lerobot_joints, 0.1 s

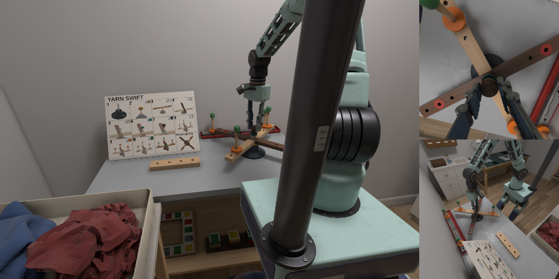R joints 21 30 25 103 -15 51 -111, 516 -14 139, 0 1 -100, 85 52 0, 33. Torso joints 341. Base. Camera -299 287 487, 89 -11 -44, -14 -99 -3
{"j1.pos": 21.1, "j2.pos": 29.7, "j3.pos": 24.7, "j4.pos": 102.7, "j5.pos": -14.9, "j6.pos": 50.9, "j7.pos": -111.1, "grip.pos": 24, "t1.pos": 341.3, "forward.pos": 0.0, "left.pos": 0.0, "turn_left.pos": 0.0}

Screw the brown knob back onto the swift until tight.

{"j1.pos": 15.7, "j2.pos": 28.9, "j3.pos": 17.8, "j4.pos": 102.4, "j5.pos": -10.8, "j6.pos": 50.8, "j7.pos": -85.3, "grip.pos": 17, "t1.pos": 341.2, "forward.pos": 0.0, "left.pos": 0.0, "turn_left.pos": 0.0}
